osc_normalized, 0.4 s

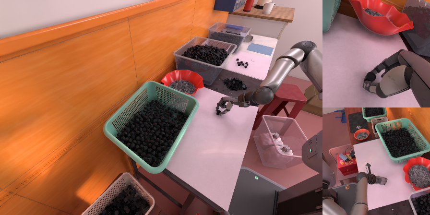R 448 -79 22, 23 34 -91, 85 -52 2, 8, tips 13 24 104, 13 52 106, 5 37 59, -8 34 53. Camera 410 498 556, 40 -58 -71, -82 -57 0

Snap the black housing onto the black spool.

[-0.002, 0.000, -0.022, 0.000, 0.000, 0.000, 0.77, 0.002, -0.028, 0.002, 0.000, 0.025, 0.002, 0.000, 0.000, 0.000, 0.000, 0.000, 0.000]
